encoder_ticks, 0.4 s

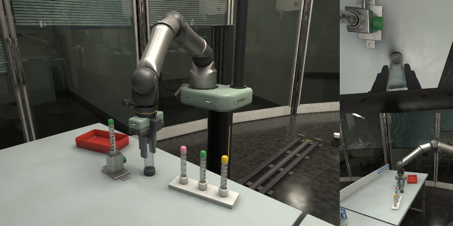R joints -17 62 14 62 -15 58 -69, 653 275 79, 0 0 -100, -98 -18 0, 31. Torso joints 585. Camera 1100 844 425, -66 -69 -29, -72 70 -3
1851,2750,2205,2756,1883,2705,1266,31,585

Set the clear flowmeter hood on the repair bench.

1850,2753,2205,2758,1882,2700,1267,50,585
